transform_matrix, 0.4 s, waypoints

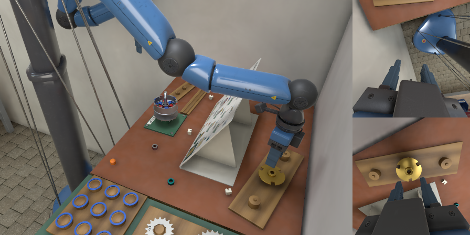R 564 -484 110, -4 3 -100, -74 -68 0, 42. L 251 179 175, 2 0 -100, -86 -50 -1, 49. Base. Camera 170 -992 704, 15 77 -62, 98 -18 1
right matrix: 0.676 -0.736 -0.038 0.564 -0.735 -0.677 0.034 -0.484 -0.051 0.005 -0.999 0.110; gripper: 0.042
left matrix: 0.502 -0.865 0.015 0.251 -0.865 -0.502 -0.002 0.179 0.009 -0.012 -1.000 0.175; gripper: 0.049
base: 0.000 0.000 0.000

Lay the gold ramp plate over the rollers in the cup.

right matrix: 0.687 -0.727 -0.020 0.571 -0.726 -0.687 0.022 -0.485 -0.030 -0.001 -1.000 0.049
left matrix: 0.502 -0.865 0.015 0.251 -0.865 -0.502 -0.002 0.180 0.009 -0.012 -1.000 0.175
